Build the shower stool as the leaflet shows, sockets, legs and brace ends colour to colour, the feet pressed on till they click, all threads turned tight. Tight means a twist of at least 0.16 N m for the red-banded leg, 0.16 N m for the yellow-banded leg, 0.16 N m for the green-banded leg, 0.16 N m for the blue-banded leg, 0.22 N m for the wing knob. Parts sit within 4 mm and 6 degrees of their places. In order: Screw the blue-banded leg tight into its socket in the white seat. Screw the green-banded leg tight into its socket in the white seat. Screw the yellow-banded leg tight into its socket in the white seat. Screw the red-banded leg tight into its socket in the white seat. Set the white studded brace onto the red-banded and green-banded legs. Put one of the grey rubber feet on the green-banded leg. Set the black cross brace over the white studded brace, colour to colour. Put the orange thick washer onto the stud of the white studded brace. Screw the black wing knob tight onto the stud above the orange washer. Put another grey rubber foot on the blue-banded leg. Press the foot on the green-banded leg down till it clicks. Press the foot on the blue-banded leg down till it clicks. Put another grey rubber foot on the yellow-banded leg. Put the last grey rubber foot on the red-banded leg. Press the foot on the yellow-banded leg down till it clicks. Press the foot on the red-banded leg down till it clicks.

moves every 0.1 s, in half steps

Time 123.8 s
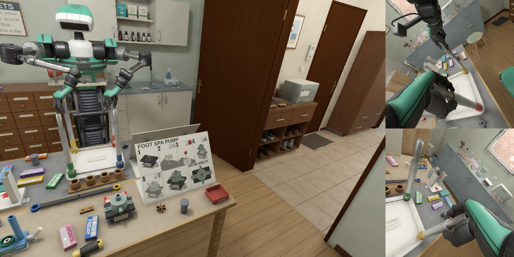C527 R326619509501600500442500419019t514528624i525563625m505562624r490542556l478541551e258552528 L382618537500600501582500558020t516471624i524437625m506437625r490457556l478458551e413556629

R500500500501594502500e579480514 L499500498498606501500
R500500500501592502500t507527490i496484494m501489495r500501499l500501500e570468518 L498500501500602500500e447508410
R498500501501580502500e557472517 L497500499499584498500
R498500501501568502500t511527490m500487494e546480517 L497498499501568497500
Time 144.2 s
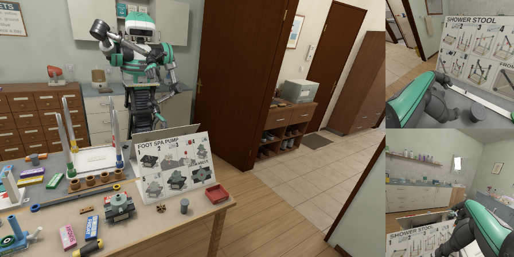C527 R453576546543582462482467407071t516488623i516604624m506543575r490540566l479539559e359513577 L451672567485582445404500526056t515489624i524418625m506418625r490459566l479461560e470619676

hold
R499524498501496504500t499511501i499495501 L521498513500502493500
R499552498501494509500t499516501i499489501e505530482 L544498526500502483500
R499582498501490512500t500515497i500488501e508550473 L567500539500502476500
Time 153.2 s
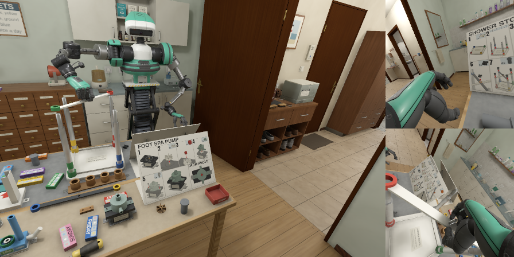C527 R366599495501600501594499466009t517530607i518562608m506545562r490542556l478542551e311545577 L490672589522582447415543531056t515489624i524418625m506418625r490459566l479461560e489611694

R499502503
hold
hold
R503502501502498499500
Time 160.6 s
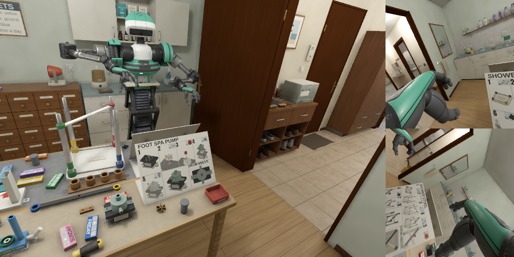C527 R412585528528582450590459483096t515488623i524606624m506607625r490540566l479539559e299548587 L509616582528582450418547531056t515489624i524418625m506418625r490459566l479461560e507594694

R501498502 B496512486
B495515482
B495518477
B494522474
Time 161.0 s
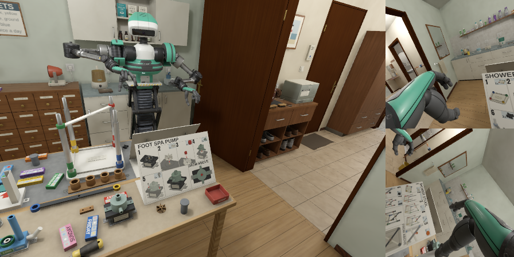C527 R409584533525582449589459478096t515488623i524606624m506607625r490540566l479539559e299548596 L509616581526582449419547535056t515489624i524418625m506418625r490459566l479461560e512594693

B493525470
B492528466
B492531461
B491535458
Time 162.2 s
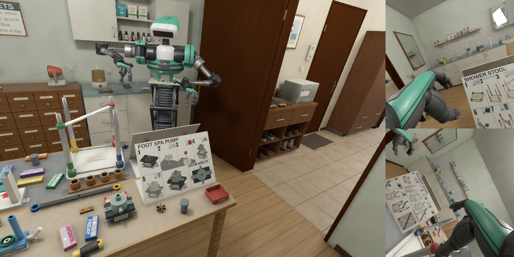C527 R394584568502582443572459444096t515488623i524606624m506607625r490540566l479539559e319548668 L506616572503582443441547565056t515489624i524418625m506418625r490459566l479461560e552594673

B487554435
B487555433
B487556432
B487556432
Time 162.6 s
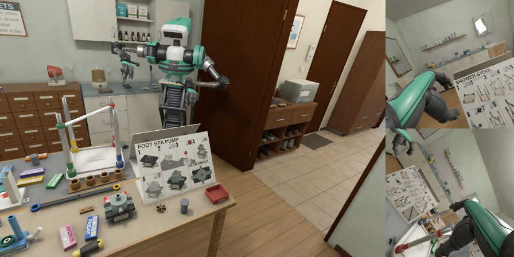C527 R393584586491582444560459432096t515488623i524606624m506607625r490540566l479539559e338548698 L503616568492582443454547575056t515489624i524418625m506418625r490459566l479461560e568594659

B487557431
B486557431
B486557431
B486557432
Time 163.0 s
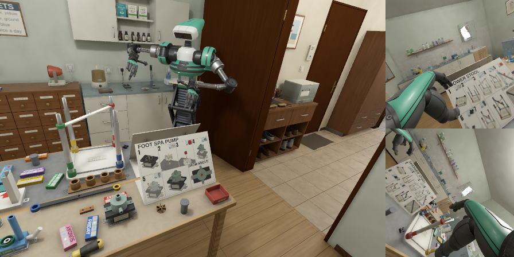C527 R395584604480582446546459421096t515488623i524606624m506607625r490540566l479539559e363548725 L500616565481582446470547583056t515489624i524418625m506418625r490459566l479461560e581594641

B487557432
B487556432
B487555433
B487554435
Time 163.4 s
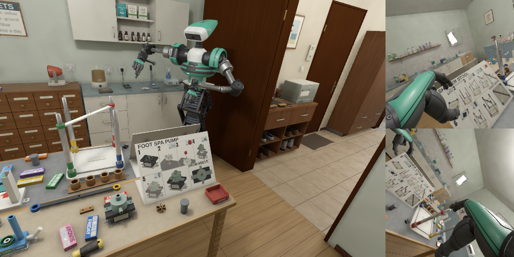C527 R401584620470582451530459414096t515488623i524606624m506607625r490540566l479539559e392548746 L496616562471582451486547587056t515489624i524418625m506418625r490459566l479461560e590594621

B487552437
B487550439
B488548441
B488547444
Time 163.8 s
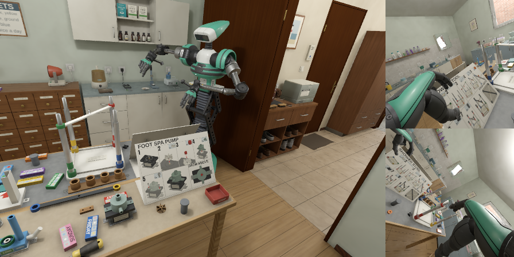C527 R408584635462582457514459410096t515488623i524606624m506607625r490540566l479539559e422548760 L492616561462582457502547588056t515489624i524418625m506418625r490459566l479461560e595594602

B489545446
B489542449
B490539452
B490537456
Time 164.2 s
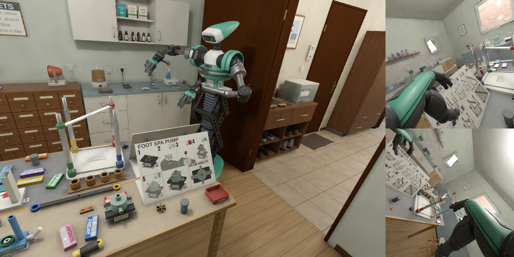C527 R416584645457582463501459409096t515488623i524606624m506607625r490540566l479539559e449548767 L489616560457582463514547587056t515489624i524418625m506418625r490459566l479461560e597594586

B491534459
B492531462
B493528466
B493525470
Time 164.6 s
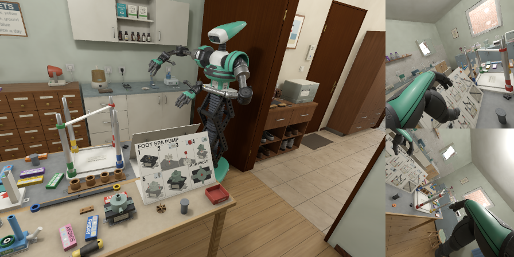C527 R422584651453582467492459409096t515488623i524606624m506607625r490540566l479539559e469548770 L486616560453582467522547585056t515489624i524418625m506418625r490459566l479461560e596594573

B494521474
B495517478
B496514483
B497511487
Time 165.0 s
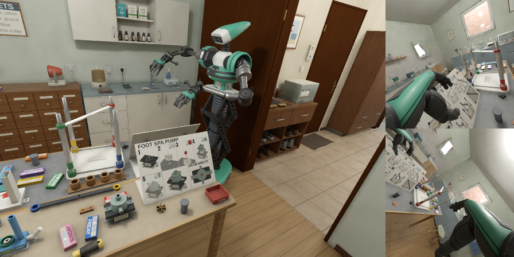C527 R427584656451582471486459410096t515488623i524606624m506607625r490540566l479539559e481548770 L484616560451582470528547583056t515489624i524418625m506418625r490459566l479461560e595594566

B498507491
B499503496
B499502499
B500505500
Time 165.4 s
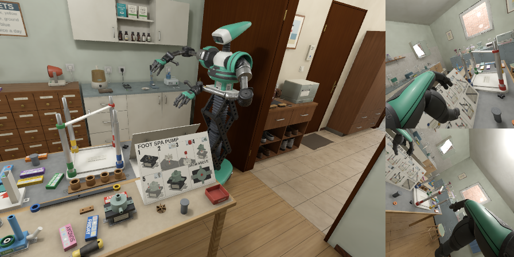C527 R428585656451582471485459410096t515488623i524606624m506607625r490540566l479539559e485548770 L484616560451582471529547583056t515489624i524418625m506418625r490459566l479461560e595594564

B500509500
B500514500
B500518500
B500522500
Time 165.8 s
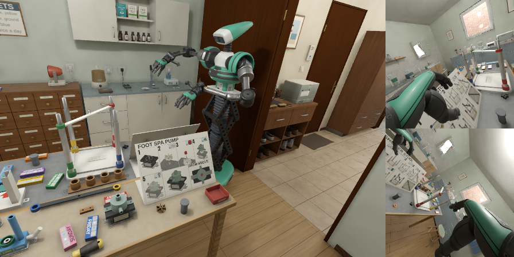C527 R430585652451582471485459410096t515488623i524606624m506607625r490540566l479539559e487548766 L486616556451582471529547583056t515489624i524418625m506418625r490459566l479461560e597594560

B500526500
B500530499
B500534499
B500538499
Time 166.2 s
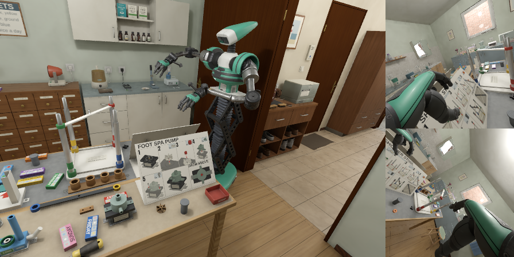C527 R437585641451582471485459410096t515488623i524606624m506607625r490540566l479539559e493548756 L493616544451582471529547583056t515489624i524418625m506418625r490459566l479461560e603594550

B500542499
B500545499
B500548499
B500551499
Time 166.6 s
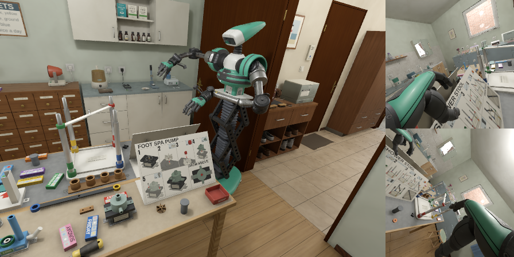C527 R447584624451582471485459410096t515488623i524606624m506607625r490540566l479539559e503548740 L502616528451582471530547583056t515489624i524418625m506418625r490459566l479461560e612594534

B500554499
B500556499
B500558499
B500560499
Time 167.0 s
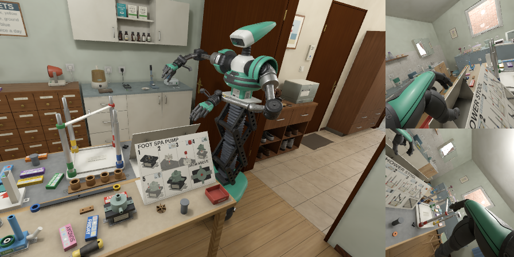C527 R457585607451582472484459410096t515488623i524606624m506607625r490540566l479539559e514548721 L512616510451582471530547583056t515489624i524418625m506418625r490459566l479461560e623594514

B500562499
B500564499
B500565499
B500566499
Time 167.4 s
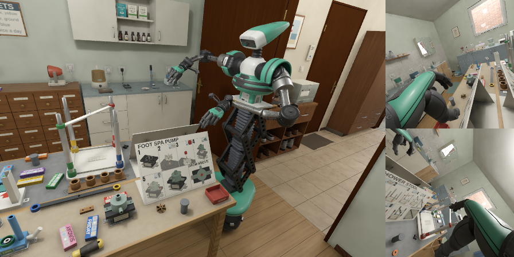C527 R471584582451582472484459410096t515488623i524606624m506607625r490540566l479539559e528548698 L526616485451582471530547583056t515489624i524418625m506418625r490459566l479461560e636594491

B500566499
B500566499
B500566499
B500566499
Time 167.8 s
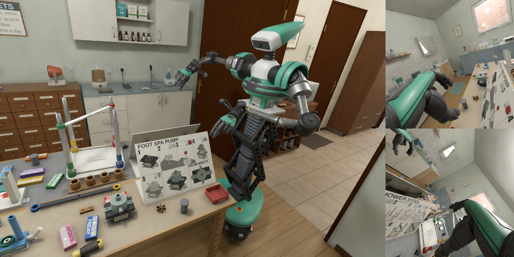C527 R483584561451582472484459410096t515488623i524606624m506607625r490540566l479539559e541548675 L538616464450582471530547583056t515489624i524418625m506418625r490459566l479461560e649594467

B500565499
B500564499
B500563499
B500561499
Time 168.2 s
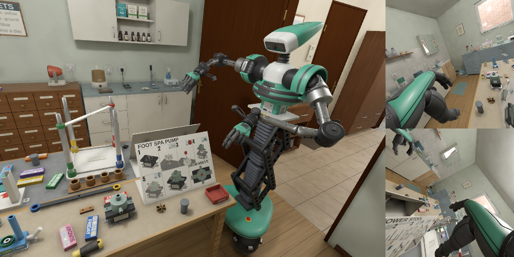C527 R498584536450582472484459410096t515488623i524606624m506607625r490540566l479539559e555548652 L552616438450582472531547583056t515489624i524418625m506418625r490459566l479461560e662594444

B501559499
B501557499
B500555499
B500553499
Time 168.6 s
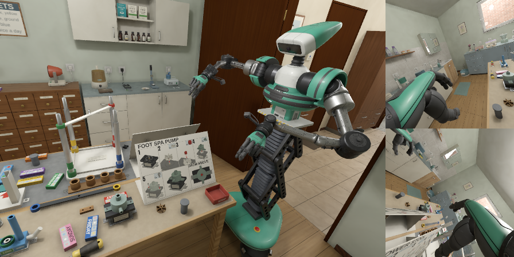C527 R509585515450582472483460410096t515488623i524606624m506607625r490540566l479539559e566548631 L563616418450582472531547583056t515489624i524418625m506418625r490459566l479461560e673594423

B500550499
B500547499
B500543499
B500540499
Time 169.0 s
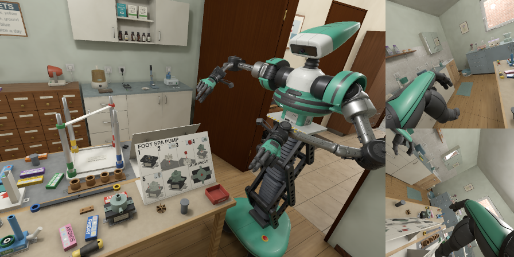C527 R517584501450582472483460410096t515488623i524606624m506607625r490540566l479539559e576548614 L571616403450582472531547582056t515489624i524418625m506418625r490459566l479461560e682594406

B500536499
B500532499
B500528500
B500524500
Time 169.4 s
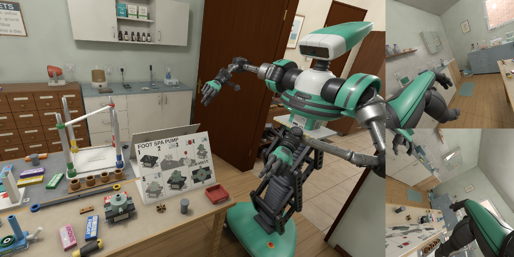C527 R524584488450582472483460410096t515488623i524606624m506607625r490540566l479539559e583548602 L578616391450582472531547582056t515489624i524418625m506418625r490459566l479461560e688594394

B500520500
B500516499
B500512500
B500507500
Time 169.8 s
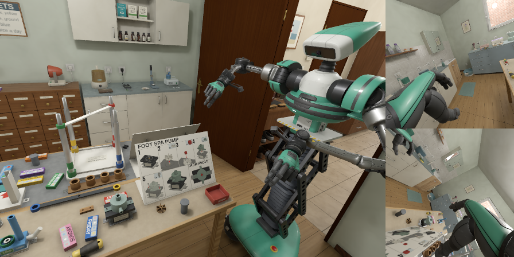C527 R527584483450582473483460410096t515488623i524606624m506607625r490540566l479539559e586548596 L581616385450582472531547582056t515489624i524418625m506418625r490459566l479461560e692594388

hold
B501503497
B502507492
B504512485
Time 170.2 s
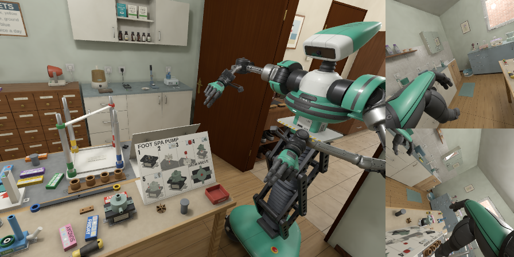C527 R527585484450582473482459411096t515488623i524606624m506607625r490540566l479539559e588548595 L580616386450582472532548582056t515489624i524418625m506418625r490459566l479461560e691594386

B505517480
B507522475
B508527469
B510531463
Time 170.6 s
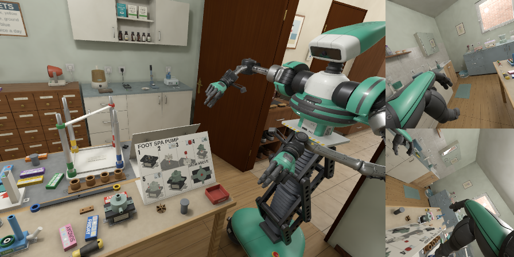C527 R529584485448582477475459412096t515488623i524606624m506607625r490540566l479539559e597548592 L573616382448582477539547579056t515489624i524418625m506418625r490459566l479461560e685594376

B512536458
B514540454
B515544449
B517547444
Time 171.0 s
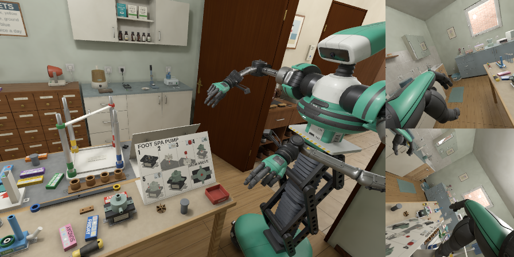C527 R531584486446582483465459416096t515488623i524606624m506607625r490540566l479539559e612548584 L563616379445582483548547574056t515489624i524418625m506418625r490459566l479461560e672594358

B518551439
B520555435
B521558432
B523561428
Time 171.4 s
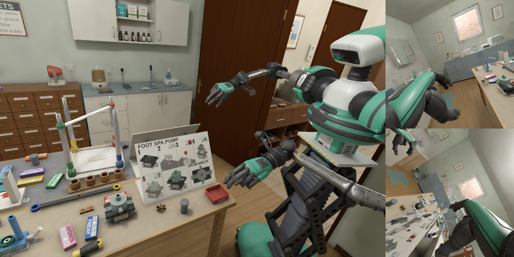C527 R534584488443582495448459425096t515488623i524606624m506607625r490540566l479539559e632548569 L544616377443582494562547562056t515489624i524418625m506418625r490459566l479461560e649594336

B523563425
B524566422
B525568419
B527570417
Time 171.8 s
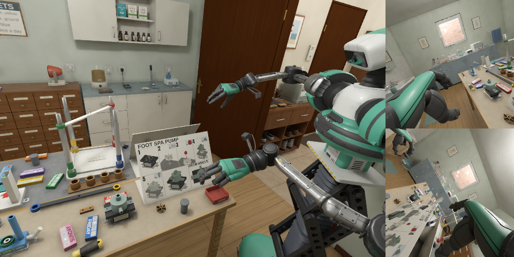C527 R539584489443582508432459439096t515488623i524606624m506607625r490540566l479539559e652548547 L523616379443582508575547547056t515489624i524418625m506418625r490459566l479461560e617594316

B528571415
B528572414
B528573413
B528573412
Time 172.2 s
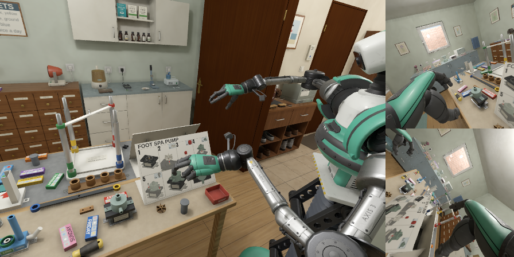C527 R543584489447582522419459457096t515488623i524606624m506607625r490540566l479539559e667548518 L501616386447582521584547527056t515489624i524418625m506418625r490459566l479461560e577594302

B528574411
B528574411
B528574412
B528573413
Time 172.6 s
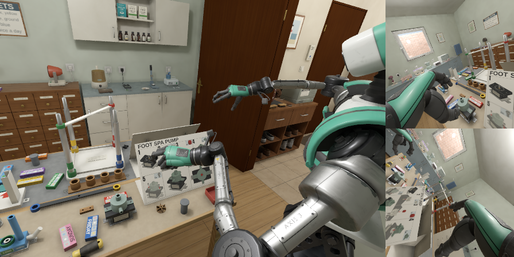C527 R549584488454582534411459479096t515488623i524606624m506607625r490540566l479539559e675548485 L482616399454582534588547505056t515489624i524418625m506418625r490459566l479461560e534594299

B528572415
B527571416
B526569418
B525567420
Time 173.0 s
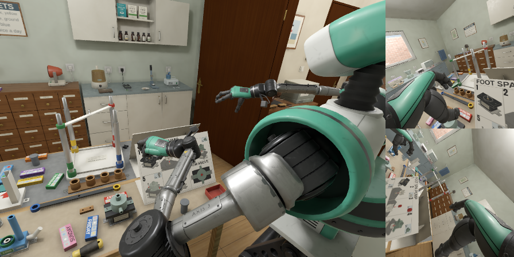C527 R553584486464582544409459501096t515488623i524606624m506607625r490540566l479539559e675548452 L466616416463582544587547484056t515489624i524418625m506418625r490459566l479461560e493594306

B525565423
B523563425
B522560429
B521557432
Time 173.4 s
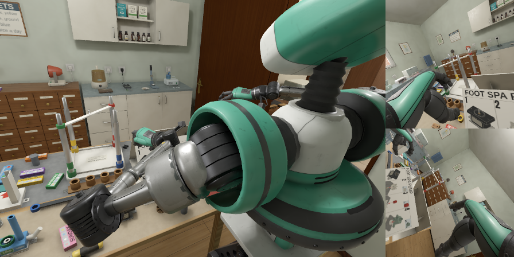C527 R556584484474582551411459520096t515488623i524606624m506607625r490540566l479539559e668548424 L456616433474582551581547466056t515489624i524418625m506418625r490459566l479461560e459594320

B520553437
B518550440
B516546445
B514543450
